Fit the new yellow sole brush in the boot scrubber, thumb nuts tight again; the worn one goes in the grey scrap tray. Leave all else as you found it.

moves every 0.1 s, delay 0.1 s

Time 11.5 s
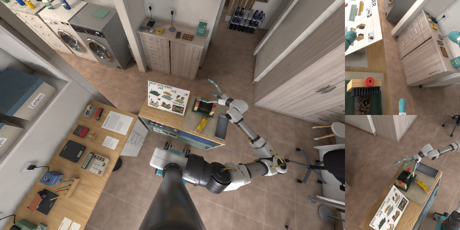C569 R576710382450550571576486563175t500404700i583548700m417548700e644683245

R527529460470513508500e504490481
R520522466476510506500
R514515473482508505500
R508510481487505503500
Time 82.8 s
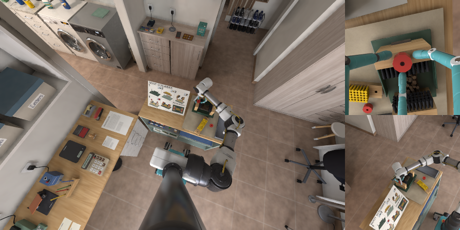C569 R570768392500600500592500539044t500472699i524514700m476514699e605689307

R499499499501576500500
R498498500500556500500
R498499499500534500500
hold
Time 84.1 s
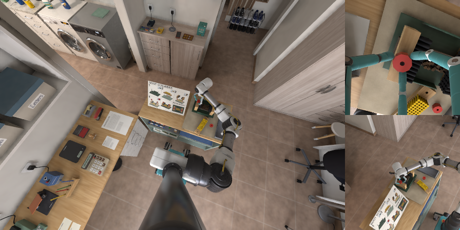C569 R571768392500600500588500452034t500476699i520512700m480512699e603694306

R498499499500473500500t500508497i488493495m511493496
R499498499500452500500t500513495i481488492m519489493e505489502
R498498499500435500500t500514495i480487492m520490492
R498498499500427499500t500513496i481487493m520490493
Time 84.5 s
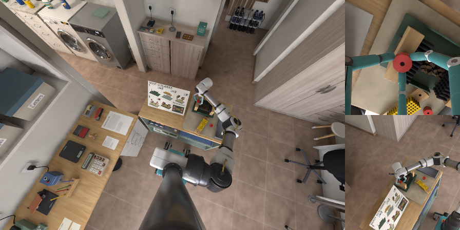C569 R570768392500600500596500471031t500478698i518511699m481511699e603693306

R498498499500423500500e505485503
R498498499500422500500t500512497i482488493m519491494
R499498499500421500500
R499498499500421500500
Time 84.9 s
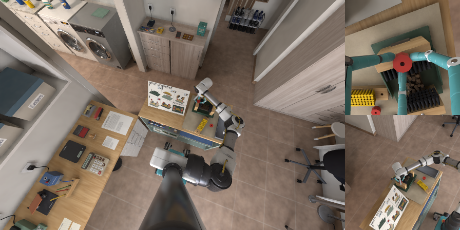C569 R570768392500600500589500546030t500478698i518511699m481511699e605689307

R499498499500421500500e503487503
R499498499500421499500
R499498499500421499500
R499498499500421499500
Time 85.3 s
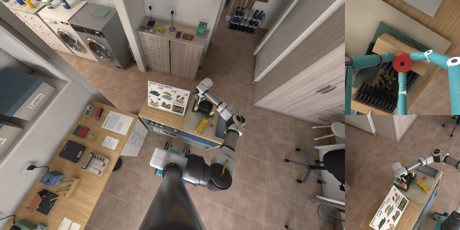C569 R570768392500600500526500597030t500478698i518511699m481511699e606685307

R499498499499421499500e500489503
R499498499499421499500
R499498500500420499500
R499498499500420500500
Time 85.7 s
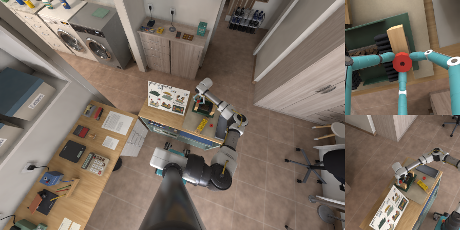C569 R570768392500600500447500585030t500478698i518511699m482511699e606682308

R499498499500420500500e501490503
R499498500500421499500
R499498500500421499500
R499498500500421499500
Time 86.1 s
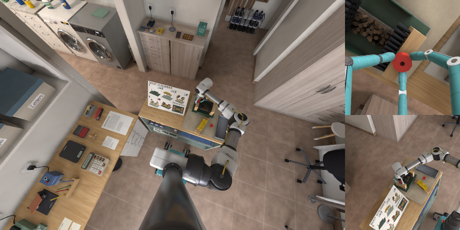C569 R570768392500600500402500518030t500478698i518511699m482511699e607679309

R499498500500421499500e499492503
R499498500500421499500
R499498499500421499500t500515496i478487492m521489492
R499498499500421499500t500517495i475485490m524487491
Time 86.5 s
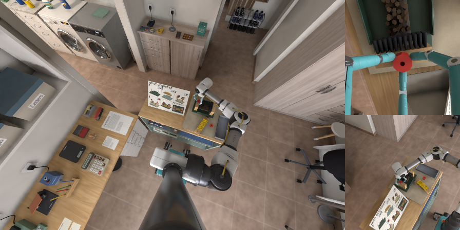C569 R570768392500600500420500440030t500478698i519511699m482511699e607677309

R499498500500421500500t500518494i474484489m525486490e499492503
R498498500500424500500
R498498500500443500500t500514496i479486492m521489492
Rt500513497i480487493m520490493
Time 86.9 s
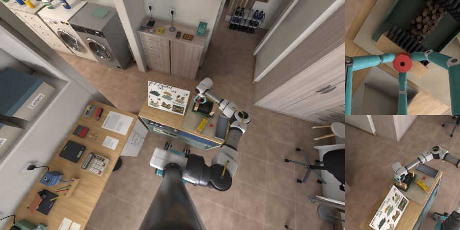C569 R570768392500600500490500401030t500479698i518511699m482511699e607675310

hold
Rt500515495i476485490m522488491
Rt500513496i479487492m519489493
Rt500515495i476485490m522487491
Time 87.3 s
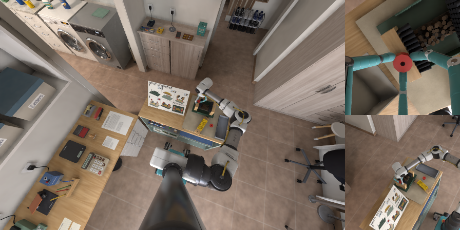C569 R570768392500600500519500402030t500479698i519511699m482512699e607674310

Rt500512497i481488493m518490494
Rt500504499i493496498m506496498
R499498499500501500500t500499500i501500500m499500500
Rt500499500i501501500m499501500
R499498499500505500500t500498500i501501500m499501500
R499499499500524500500t500498500i501501500m498501500
R499499499500547500500t500497500i502501500m498501500
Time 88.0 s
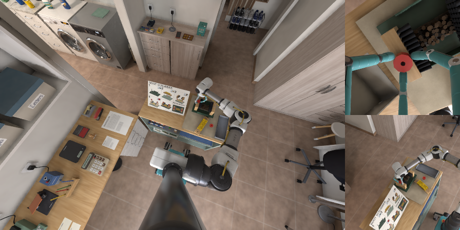C569 R570768392500600500516500401035t500477698i521513700m480513699e607674310

R499499499500565500500t500499500i502501500m498501500
R499499499500574500500t500498500i503501500m498500500e499507499
R498499499500577500500t500498501m498500500
R498499499500579500500t500498501m498500500e499505499
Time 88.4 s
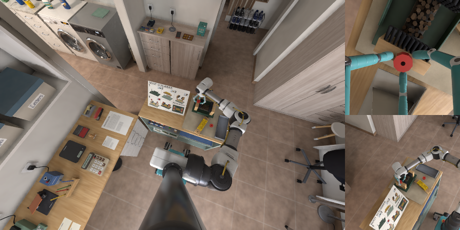C569 R570768392500600500455500411041t500474699i524514700m477514699e607676309

R498499499500579500500t500498501
R499499499500580500500t500499500
R499499499500580500500e499506499
R499499499500580500500
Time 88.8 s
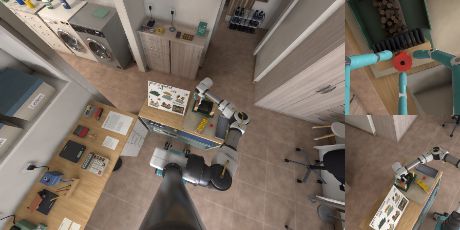C569 R570768392500600500404500473044t500472699i525514700m476514699e607678309

R499498500500579500500
R498498499500579500500
R499499499500579500500e498508498
R498499499500580500500
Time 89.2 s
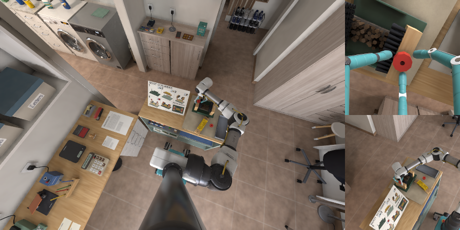C569 R570768392500600500415500553044t500472699i525514700m476514699e607680309

R499499499501580500500
R499499500501580500500e498509498
R499499499501579500500
R499499499500579500500
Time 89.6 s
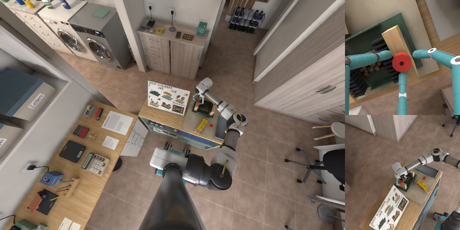C569 R570768392500600500482500598044t500472699i525514700m476514699e606683308

R499499499500579501500e498510498
R498499499500580501500
R499499499501580500500
R499498499501580500500
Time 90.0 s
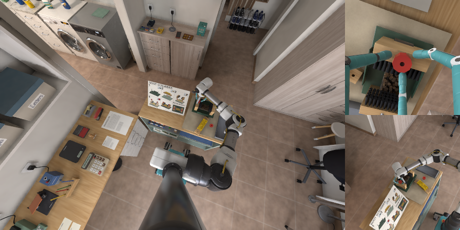C569 R570768392500600500561500579044t500472699i525514700m476514699e606686307

R498498499501579500500e496512498
R498499499500579500500
R499499499500579500500
R499499499500576500500e494512499
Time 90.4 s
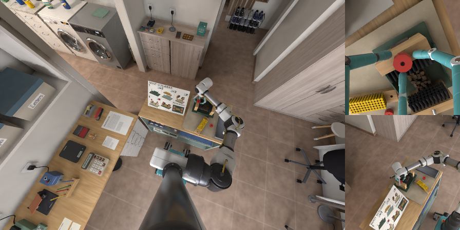C569 R570768392500600500600500509044t500472699i525514700m476514699e605690307

R499499499500557500500
hold
hold
hold
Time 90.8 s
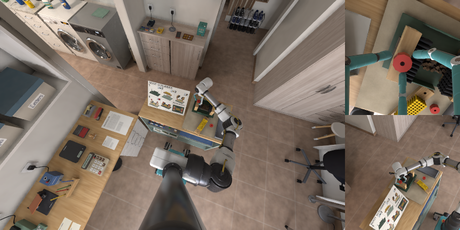C569 R570768392500600500588500453044t500472699i525514700m476514699e603693306

hold
hold
Rt500502500i497499500m502499500
Rt500505500i495497500m504498500
R498499499500499500500m504498500
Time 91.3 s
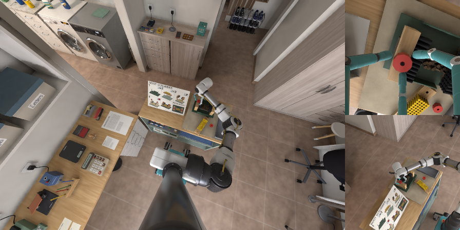C569 R570768392500600500587500451041t500473699i523513700m477514699e603693306

R498499499500498500500t500505500i496497500m504498500
R498499499500497500500t500501500i498499500m501499500
R499499499500492500500t500506498i491495497m508495498
R499499499500474500500t500512496i483490494m515491495
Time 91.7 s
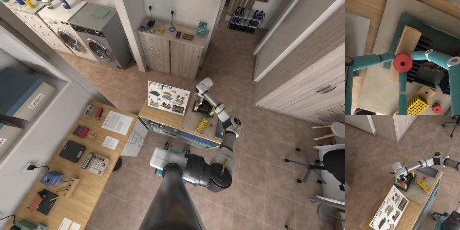C569 R570768392500600500588500453033t500477699i520512700m480512699e603693306

R499498499500452500500t500515495i480488492m519489493
R498498499500435499500t500514496m518491493e504487503
R498498499500426499500t500513496i482488493
R499498499500423500500m518491494
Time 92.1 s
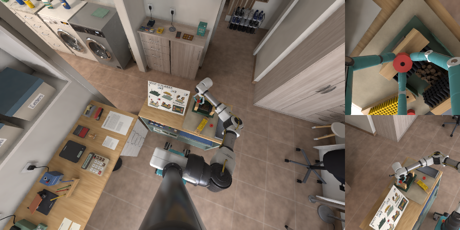C569 R570768392500600500600500498030t500479698i518511699m481510699e604692306

R499498499500422500500
R499498499500421500500e504487503
R499498499500421500500
R499498500500421500500
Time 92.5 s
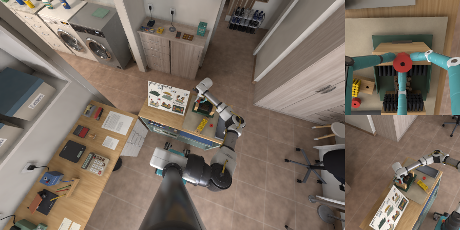C569 R570768392500600500570500571030t500479698i518511699m481510699e605688307

R499498500500421500500e502487504
R499498500500421499500i483487493m519492493
R499498500500421499500
R499498500500421499500t500514496i481487493m520492493
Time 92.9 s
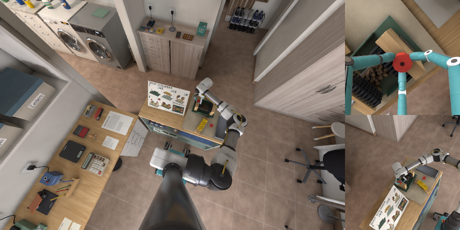C569 R570768392500600500495500600030t500479698i518510699m481510699e606684308

R498498500500421499500t500513496i482488493m518492494e500490503
R498498499500420500500t500514495i481487492m519491493
R498498499500420500500t500517495i478486491m522490492
R498498499499420499500t500513496i482488493m518492494
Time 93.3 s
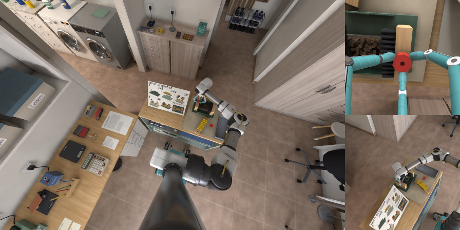C569 R570768392500600501423500564030t500479698i518510699m482511699e607681308

R498498499500421499500e500491503
R498498499500421499500
R498498499500421500500
R499498499500421499500t500515496i480488492m519491493
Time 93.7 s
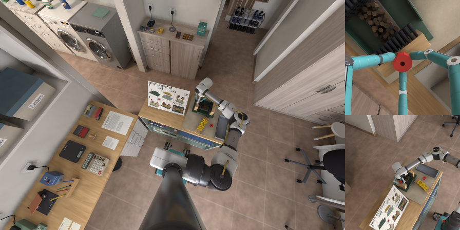C569 R570768392500600500401500487030t500479698i519509699m482511699e607679309

R499499499500421499500t500517495i477487491m521489492e500493502
R499499499500421499500t500519494i474486489m524487490
R499499499500421499500t500520494i473485489m525486490
R499498499500421499500t500519494
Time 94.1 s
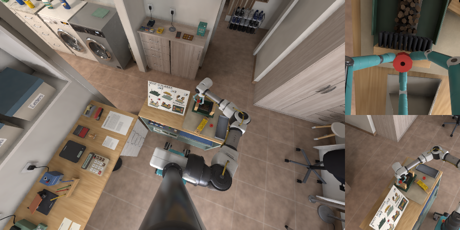C569 R570768392500600500442500418029t500479698i519510699m483511698e607676309

R499498499500424499500m525485490e499494503
R499497499500444500500
R498495500500466500500
R498492499
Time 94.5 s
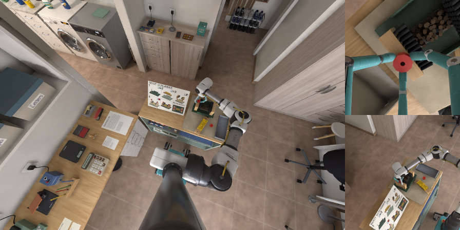C569 R570768392500600501511500401029t500479698i519510699m482511698e607675310

R499491499t500516496i477487491m521488492
R499492499t500512497i481489493m517490494
hold
hold
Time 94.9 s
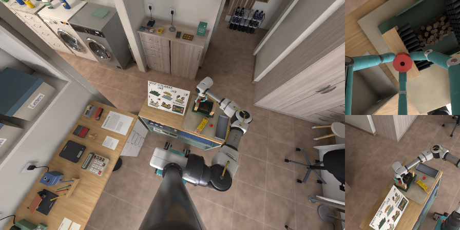C569 R570766392500600501520501402030t500479698i519510699m482511699e608673310

hold
hold
R498485497500503500500
R497474492500506500500
R494471476500512500500
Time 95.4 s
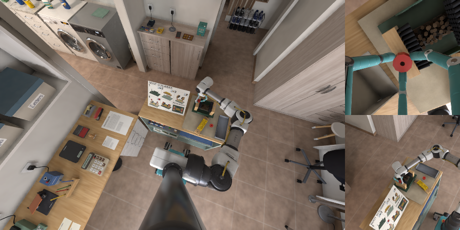C569 R570764392500600501518501402030t500479698i519510699m482511699e608673309

R491478457499518500500e528489480
R489487441499525500500e535493472
R488496433499530500500
R487509432499533500500t500515496i478488492m520489493
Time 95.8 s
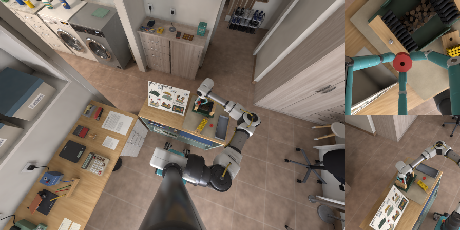C569 R568758380500600501499501400030t500479698i519510699m482511699e616669304

R487523435499535500500t500518494i475487490m523487491
R489539446499536500500t500520494i473485489m525486490
R491552458499535500500
R493560469499532500500t500519494m525485489
